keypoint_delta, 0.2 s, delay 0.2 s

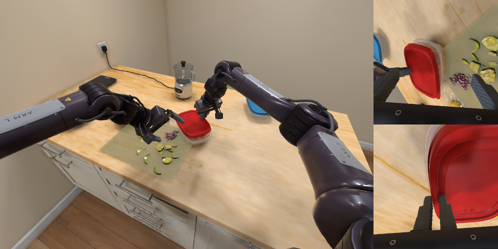R 81 496 623, -13 92 36, -91 4 -41, 10. L -65 426 448, 54 75 39, -75 63 -17, 110. Camera 595, 0 66 75, 100 0 0

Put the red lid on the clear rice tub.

R502508502494501497502500501 L500500500
